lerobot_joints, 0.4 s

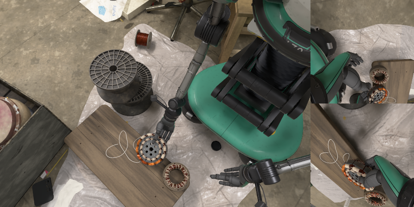R joints 14 5 -9 53 105 0 70, 433 -212 173, 94 21 -27, -25 -15 -96, 11, tips 16 41 121, 20 69 125, 4 65 124, -12 63 121, -28 68 109. L joints 11 25 -33 94 20 -49 152, 396 92 272, 45 -70 -56, 30 -47 83, 72, tips 15 -3 124, 21 -90 125, 4 -90 125, -13 -91 122, -28 -92 108. Torso joints 23. Camera 630 -3 1181, -31 -30 -90, -67 74 -2
{"right_j1.pos": 13.8, "right_j2.pos": 5.0, "right_j3.pos": -9.1, "right_j4.pos": 52.6, "right_j5.pos": 105.0, "right_j6.pos": -0.3, "right_j7.pos": 70.0, "right_grip.pos": 12, "right_thumb_x.pos": 16.3, "right_thumb_y.pos": 40.8, "right_thumb_z.pos": 121.1, "right_index_x.pos": 19.7, "right_index_y.pos": 69.0, "right_index_z.pos": 124.5, "right_middle_x.pos": 4.1, "right_middle_y.pos": 65.0, "right_middle_z.pos": 124.3, "right_ring_x.pos": -12.1, "right_ring_y.pos": 62.6, "right_ring_z.pos": 121.1, "right_little_x.pos": -27.5, "right_little_y.pos": 68.2, "right_little_z.pos": 109.2, "left_j1.pos": 11.0, "left_j2.pos": 24.9, "left_j3.pos": -32.6, "left_j4.pos": 94.4, "left_j5.pos": 20.4, "left_j6.pos": -48.8, "left_j7.pos": 152.4, "left_grip.pos": 75, "left_thumb_x.pos": 15.1, "left_thumb_y.pos": -2.9, "left_thumb_z.pos": 124.1, "left_index_x.pos": 21.0, "left_index_y.pos": -90.2, "left_index_z.pos": 125.4, "left_middle_x.pos": 3.6, "left_middle_y.pos": -90.4, "left_middle_z.pos": 125.3, "left_ring_x.pos": -12.7, "left_ring_y.pos": -90.8, "left_ring_z.pos": 122.0, "left_little_x.pos": -27.6, "left_little_y.pos": -92.3, "left_little_z.pos": 108.1, "t1.pos": 22.5}

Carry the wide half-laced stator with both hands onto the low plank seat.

{"right_j1.pos": 15.0, "right_j2.pos": 3.0, "right_j3.pos": -10.8, "right_j4.pos": 51.2, "right_j5.pos": 90.9, "right_j6.pos": 8.0, "right_j7.pos": 83.7, "right_grip.pos": 0, "right_thumb_x.pos": 19.2, "right_thumb_y.pos": 63.1, "right_thumb_z.pos": 110.2, "right_index_x.pos": 20.6, "right_index_y.pos": 52.3, "right_index_z.pos": 119.9, "right_middle_x.pos": 4.6, "right_middle_y.pos": 54.9, "right_middle_z.pos": 121.3, "right_ring_x.pos": -12.0, "right_ring_y.pos": 59.8, "right_ring_z.pos": 120.3, "right_little_x.pos": -27.4, "right_little_y.pos": 64.8, "right_little_z.pos": 109.1, "left_j1.pos": 10.5, "left_j2.pos": 25.6, "left_j3.pos": -32.2, "left_j4.pos": 95.3, "left_j5.pos": 20.4, "left_j6.pos": -48.9, "left_j7.pos": 152.5, "left_grip.pos": 75, "left_thumb_x.pos": 15.3, "left_thumb_y.pos": -2.8, "left_thumb_z.pos": 123.9, "left_index_x.pos": 21.1, "left_index_y.pos": -89.9, "left_index_z.pos": 125.4, "left_middle_x.pos": 3.6, "left_middle_y.pos": -90.3, "left_middle_z.pos": 125.4, "left_ring_x.pos": -12.4, "left_ring_y.pos": -91.4, "left_ring_z.pos": 121.6, "left_little_x.pos": -27.4, "left_little_y.pos": -92.5, "left_little_z.pos": 108.2, "t1.pos": 22.4}
